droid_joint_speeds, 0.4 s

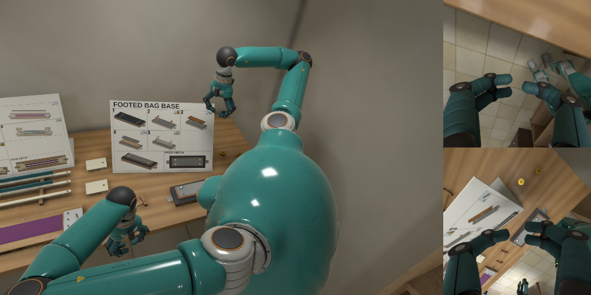R joints 87 112 -54 132 -62 92 51, 291 -348 1082, 1 1 -100, -99 11 -1, 22, tips 0 -20 129, 12 19 130, -12 19 130. L joints 92 68 -88 132 -97 73 -36, 339 177 881, 0 0 -100, -50 -87 0, 14, tips 0 16 129, 12 -15 131, -12 -15 131. Torso joints 468. Base. Camera 20 503 1700, 20 -72 -66, -92 -37 14

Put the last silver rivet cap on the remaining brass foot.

[-0.18, 0.29, -0.13, -0.31, -0.07, -0.08, 0.07, 0.83, 0.000, 0.000, 0.000, 0.000, 0.000, 0.000, 0.000, 0.000, 0.000, 0.00, 0.00, 0.00, 0.00, 0.00, 0.00, 0.00, 0.89, 0.000, 0.000, 0.000, 0.000, 0.000, 0.000, 0.000, 0.000, 0.000, 0.000, 0.000, 0.000, 0.000]
